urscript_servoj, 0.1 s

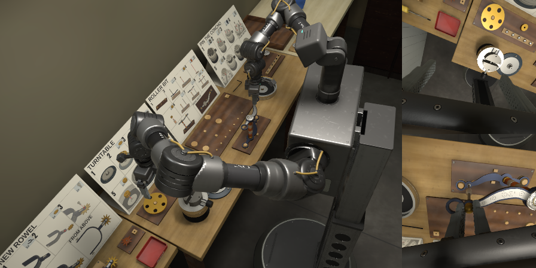R joints 103 56 -124 130 -67 -9 150, 381 -361 1024, 0 0 -100, -17 99 0, 15. L joints 127 33 -128 95 -72 29 147, 549 315 1230, 0 0 -100, 0 -100 0, 110. Torso joints 882. Base. Camera 34 868 2261, 32 -58 -75, -93 -36 -12
servoj([1.7963, 0.9801, -2.1610, 2.2618, -1.1766, -0.1535, 2.6189]) # right
rq_move(221) # right
servoj([2.2245, 0.5740, -2.2268, 1.6631, -1.2584, 0.5110, 2.5604]) # left
rq_move(0) # left
set_torso([0.882])
set_base([0.000, 0.000, 0.0000])

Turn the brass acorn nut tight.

servoj([1.7954, 0.9820, -2.1560, 2.2613, -1.1803, -0.1506, 2.4170]) # right
rq_move(197) # right
servoj([2.2249, 0.5749, -2.2268, 1.6639, -1.2582, 0.5105, 2.5605]) # left
set_base([0.000, 0.000, 0.0001])
